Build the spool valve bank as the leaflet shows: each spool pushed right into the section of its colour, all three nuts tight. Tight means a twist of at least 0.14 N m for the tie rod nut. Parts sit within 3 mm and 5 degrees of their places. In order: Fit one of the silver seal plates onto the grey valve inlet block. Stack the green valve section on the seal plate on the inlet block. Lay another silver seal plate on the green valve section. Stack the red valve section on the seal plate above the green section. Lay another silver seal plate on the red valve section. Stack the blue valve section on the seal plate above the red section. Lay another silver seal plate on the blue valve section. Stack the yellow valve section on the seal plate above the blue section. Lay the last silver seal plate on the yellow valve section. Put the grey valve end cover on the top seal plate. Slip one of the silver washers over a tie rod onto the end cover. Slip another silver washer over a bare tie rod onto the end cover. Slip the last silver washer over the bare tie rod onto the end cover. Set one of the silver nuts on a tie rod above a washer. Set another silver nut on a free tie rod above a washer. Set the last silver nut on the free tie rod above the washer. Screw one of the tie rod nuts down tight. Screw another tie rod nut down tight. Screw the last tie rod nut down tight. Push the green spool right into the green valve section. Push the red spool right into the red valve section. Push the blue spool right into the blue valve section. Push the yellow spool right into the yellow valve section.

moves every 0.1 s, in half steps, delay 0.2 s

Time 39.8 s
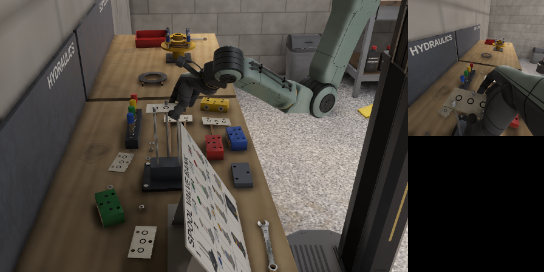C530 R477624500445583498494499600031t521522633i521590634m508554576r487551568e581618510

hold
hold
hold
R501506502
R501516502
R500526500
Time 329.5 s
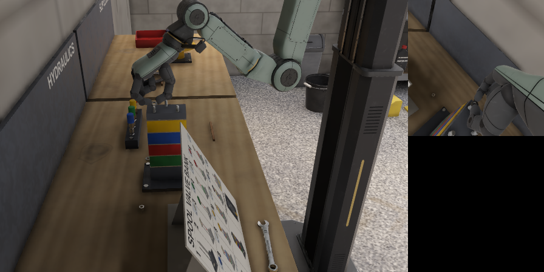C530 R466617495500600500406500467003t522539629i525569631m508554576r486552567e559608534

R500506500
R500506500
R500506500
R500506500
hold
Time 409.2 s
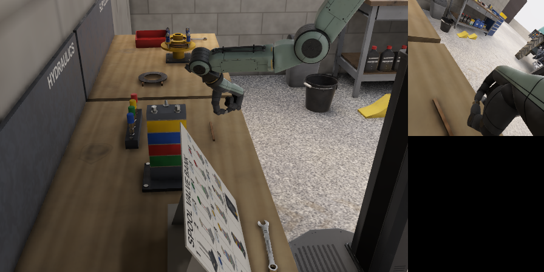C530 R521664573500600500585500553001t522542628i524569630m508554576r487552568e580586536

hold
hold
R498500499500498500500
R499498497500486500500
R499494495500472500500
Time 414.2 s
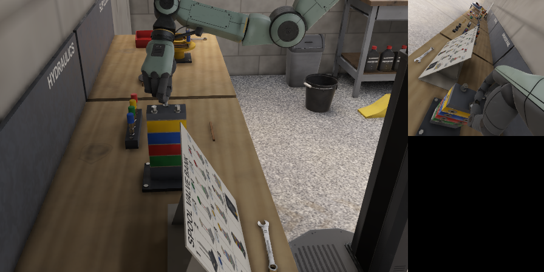C530 R473619505500600500481500402001t522541628i524569630m508554576r487552568e559573531

R500506500
hold
hold
hold
R500502500
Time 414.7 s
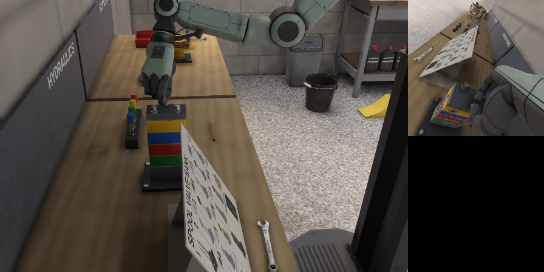C530 R473620505500600500481500402001t522541628i524569630m508554576r487552568e559573530

R500506500
R500508500
R500506500500504500500
R502504501500522500500i501494497
R501502503500544500500
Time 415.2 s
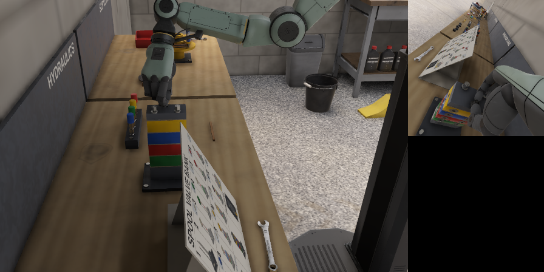C530 R473621505500600500481500402001t522541628i524569630m508554576r487552568e559573530

R502500504500562500500
R503500502500574500500
R503502502500576500500
R503502502500572500500
R503500502502570501500
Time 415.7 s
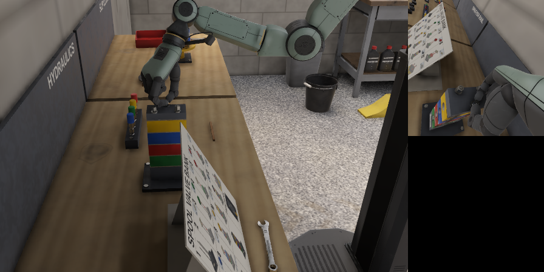C530 R473622505501600500435500424001t522541629i524569630m508554576r487552568e571582529

R503500502502570501500
R503500502502568501500
R504500500500568500500
R504500500500566500500
R503500499502552501500
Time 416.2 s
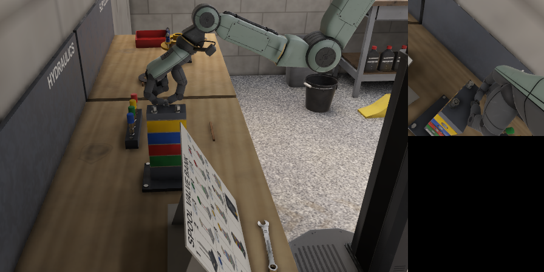C530 R473622506501600500402501481001t522541629i524569630m508554576r487552568e583588524

R503500499502526501500
hold
hold
Rt501503499i501495498
Rt500501500i500498499
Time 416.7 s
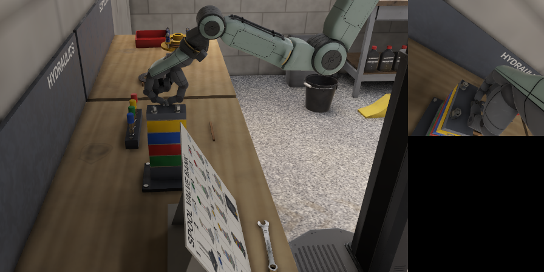C530 R474622506500600500401500512001t522541629i524569630m508554576r487552568e586589520

Rt500499500i500501500
hold
Rt500499500i500501500
Rt500499500i500501500
Rt500497500i500503500
Rt500494500i499507500m500499503r500499503
Rt500496500m500499507r500497507
Rm500500507r500497508
R500498500i500501500m500500507r500498507
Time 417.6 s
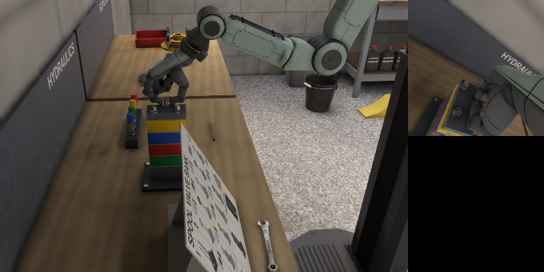C530 R474622506500600500401500511008t522537629i524574631m508554576r487552568e586589520

R500486500m499500506r500499505
R500472500m499499506
R501464498
R503462499r500500501
R503476499
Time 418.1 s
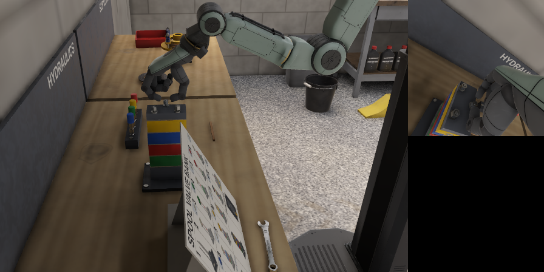C530 R474619506500600500401500511011t522535629i523578631m508553588r487548579e585589520

R500492500
hold
hold
hold
Rt501497504i499504506
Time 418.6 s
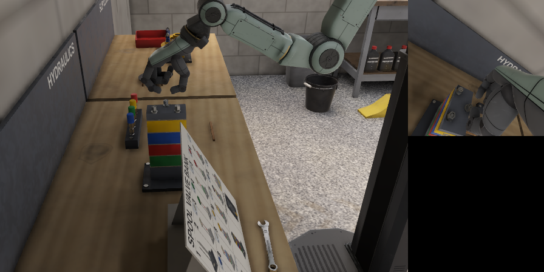C530 R474613505500600500401500511011t522535629i523578631m507552589r487548580e584588520

Rt501486514i497517516
Rt501471519i496534518
Rt499462514i498539509
Rt498470505i500524502
Rt497483499i500512498
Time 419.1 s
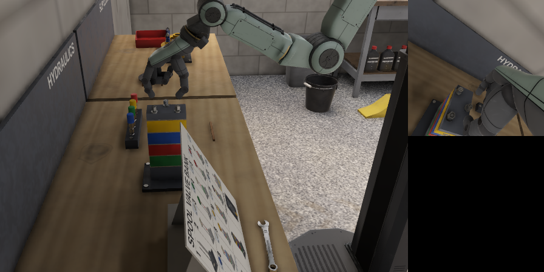C530 R474613505500600500401500511036t523520643i520598648m507552589r487548580e583588520

Rt498492498
hold
hold
hold
hold
hold
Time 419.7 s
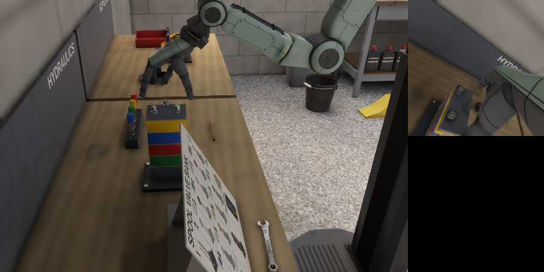C530 R474613505500600500401500511082t520488647i519625648m507552589r487548580e583588520

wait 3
R488492486500492500500t500508502i500491502
R475484471500484500500t500512502i500487502
R469484463500480500500t500514501i500486501
R471490459500480500500t500511500i500489500
R478498466500484500500t500509500i500490500
R487506478499490502500t500509500i500490500
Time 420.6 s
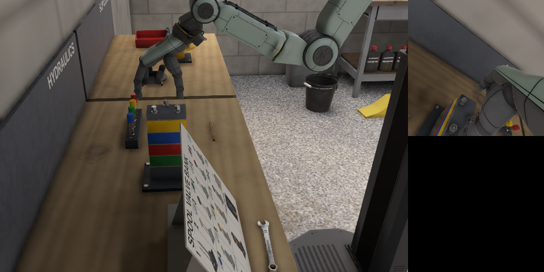C530 R469611499500600500400500499061t520501649i519610650m507552589r487548580e578586518

R496506491499496502500t500510500i500489500
Rt500510500i500489500
Rt500509500i500489500
Rt500509500i500489500
Rt500509500i501489500
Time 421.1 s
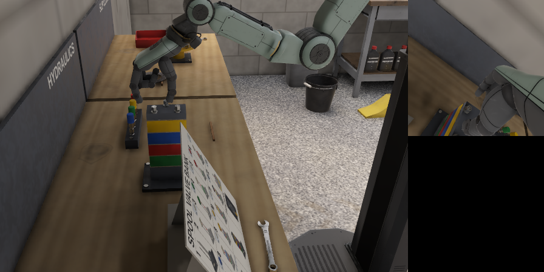C530 R467611495500600500400500493038t520515649i519593650m507552589r487548580e576584517

Rt500510500i501489500
Rt500510500i500494500
Rt500511500i500494500
Rt500502499i500496499
Rt500505498i501490498m500500497r500501497
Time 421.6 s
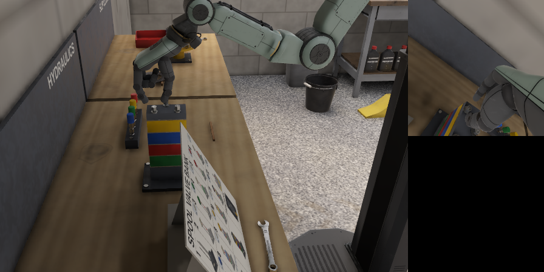C530 R467611495500600500400500493017t520530649i520579650m507552589r487548580e576584517

Rt500502500i500499500m501500500r500501500
Rt500502500i500501500m500500501r500500501
Rt500505499i500498499m500500499r500500499
Rt500501500i500501500m500500501r500500501
Rt500501500i500501500r500500501
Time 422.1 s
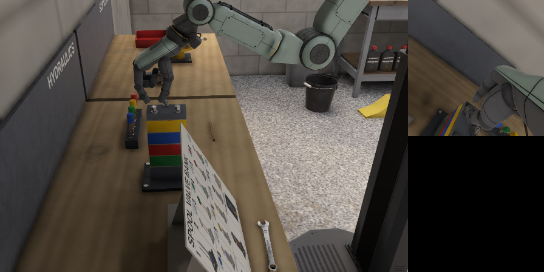C530 R467611495500600500400500493009t520535648i521575649m508552589r487549579e576584517

Rt500503500i500498500m500500499r500500499
Rt501507499i501494499m500500496r500500496
Ri501494499
Rt499496501i499505501m500500503r500500502
Rm500500503
Rm500500503r500500503
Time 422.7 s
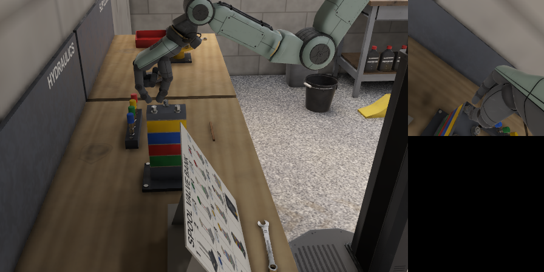C530 R467611495500600500400500493000t521543647i522569648m508552586r487549576e576584517

R500508500
R500516500
R500520500
R500518500500498500500
R500518500
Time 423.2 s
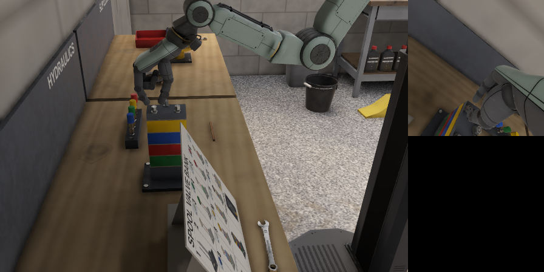C530 R467613495500600500400500493008t519537649i521576650m508552589r487549580e576584517

R500518500
R500512500
hold
hold
R491498511t500502500
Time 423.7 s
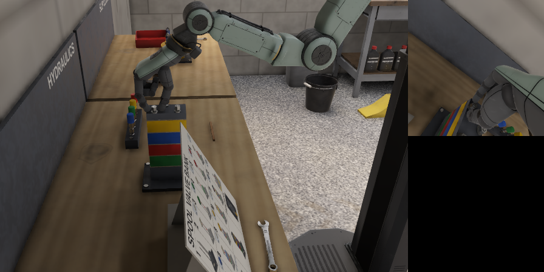C530 R467618495500600500400500492008t519536649i521576650m508552590r487549580e577585517

R483498518
R489500491t501506499i501496499m500500498r500500499
R501500463t501509497i501493498m500499496r500500496
R519498465t503510497i501493498
R530498485m500500496r500500496
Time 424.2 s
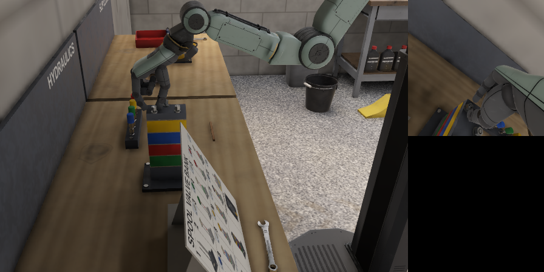C530 R464618497500600500400500492008t519537649i521576650m508552589r487549580e575584517

R522500522t502506499m500500496r500500497
R503500546m500500496r500500497
R481500544m500500496r500501497
R470502526i500493498m500500496r500501497
R478498487500502500500t500503499i500497499m500500496r500501497
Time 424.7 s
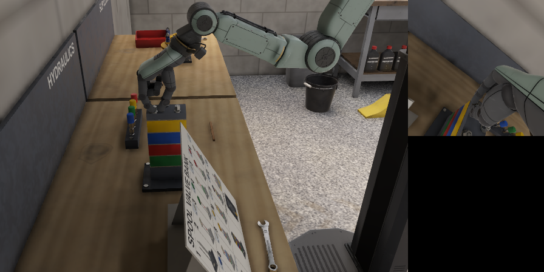C530 R468617494499600500400499491000t520547646i522574649m508552582r487549573e579586518

R497500454t501501500i500500501m500501497r500501497
R519500456t503503500i500500501
R532498477t508506500i500498500m500502499r500501498
R521498515t507498501i499504502m500500509r500499507
R503502541t501494501r500498508
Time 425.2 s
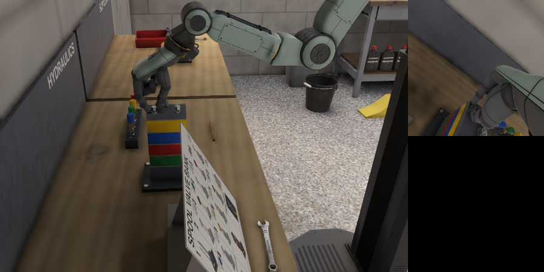C530 R466618493500600500400500493001t514540648i522569649m508553577r487551569e577585516

R482502543i499503501r500499507
R469502521r500499506
R479500481m499500503
R498500452
R519498460m500500503
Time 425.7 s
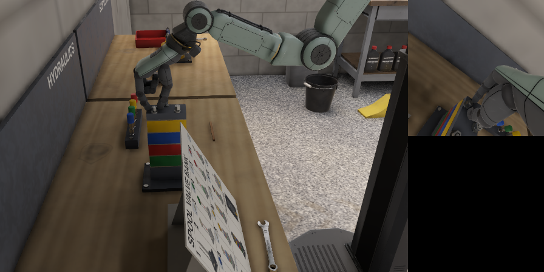C530 R465618498500600500400500492005t520539649i521574651m508552586r487549577e576585518

R531498486t505505500i500499500
R522500525t501502500
R504500549
R479500539i500498499
R471502510i500495498
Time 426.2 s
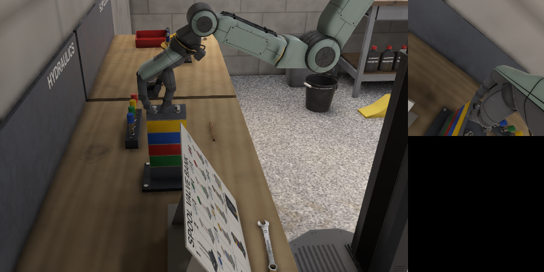C530 R469618492500600501400500493005t520539649i521574651m508552589r487548580e579586517

R478500475
R497500454
R520498463
R532498489t505505499
R522500525
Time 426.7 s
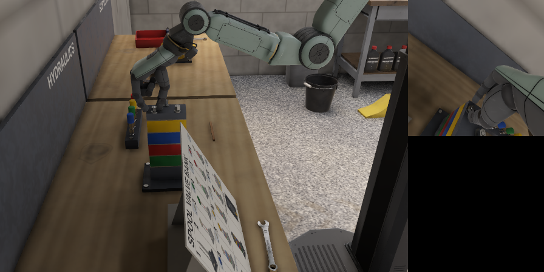C530 R465618494501600500400501493009t515535649i521573650m508552589r487548580e575584517

R503500546
R479502539
R469502514
R478498478
R500500453t500499500
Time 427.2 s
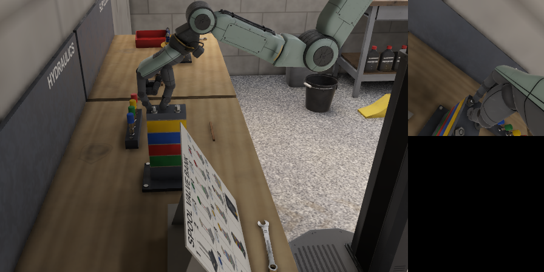C530 R467618498500600500400500492005t520540648i521574650m508552589r487548580e578586518

R521498461
R530498488t504505500
R522500525t501502500
R502500548
R479500539i500498500
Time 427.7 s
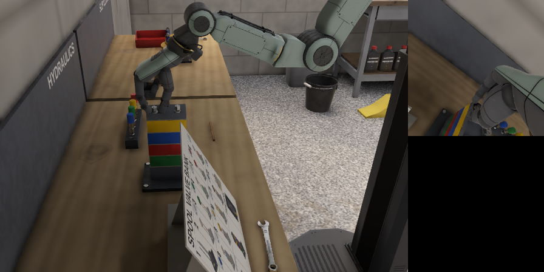C530 R468618492500600500400500493005t519538649i521573650m508552589r487548580e578586516

R470502512
R479500476
R497500454
R520498463
R532498489t505505499
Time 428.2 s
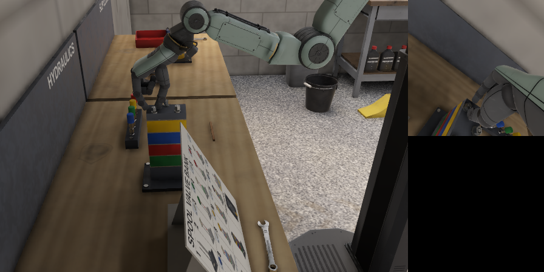C530 R464618496501600500400501493006t518538649i521573650m508552589r487548580e575584517

R522500525
R505500547t500501500
R497502540t499500500
hold
Ri500496499
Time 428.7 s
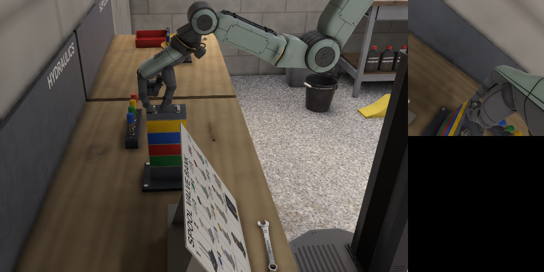C530 R469617496499600500400499492007t520540648i521578651m508552589r487548580e579586518

hold
R501500498
hold
R491500499
R473498498
